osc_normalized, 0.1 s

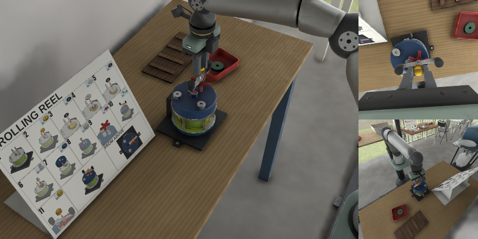R 630 -97 209, -1 0 -100, -13 -99 0, 23. Camera 195 784 1056, 34 -59 -74, -87 -50 1

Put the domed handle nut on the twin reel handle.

[-0.002, 0.000, -0.030, 0.000, 0.000, 0.000, 1.00]
